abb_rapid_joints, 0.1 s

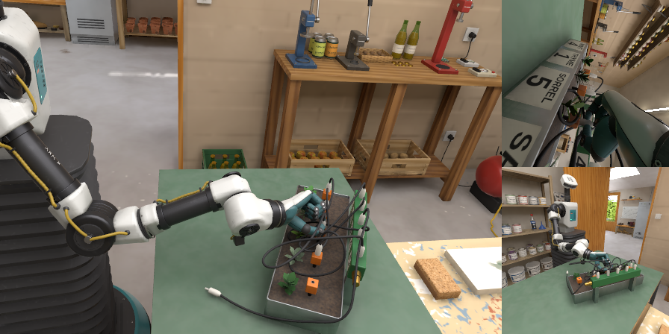R joints 28 18 85 39 -35 -91, 690 -347 102, 83 -41 -38, 49 86 14, 0, tips 13 36 105, 19 56 108, 7 45 62, -10 43 55, -22 42 51. Torso joints 349. Base. Camera 282 -960 701, 27 80 -54, 96 -26 9
MoveAbsJ [27.7,18.1,84.5,39.4,-35.5,-90.6], vmax, fine, tool0;
g_MoveTo 0.0;
Set_thumb [12.9,36.0,105.4];
Set_index [18.5,56.2,107.9];
Set_middle [6.8,45.2,62.4];
Set_ring [-10.1,43.2,55.4];
Set_little [-21.7,41.8,50.7];
Set_torso [348.6];
Set_base [0.0,0.0,0.0];

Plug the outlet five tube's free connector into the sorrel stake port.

MoveAbsJ [28.8,16.9,84.5,34.5,-39.4,-90.6], vmax, fine, tool0;
Set_thumb [20.3,57.0,91.8];
Set_index [23.6,35.1,92.8];
Set_middle [6.8,45.2,62.3];
Set_ring [-10.3,44.0,55.2];
Set_little [-21.2,41.8,51.0];
Set_base [0.0,-0.2,0.0];
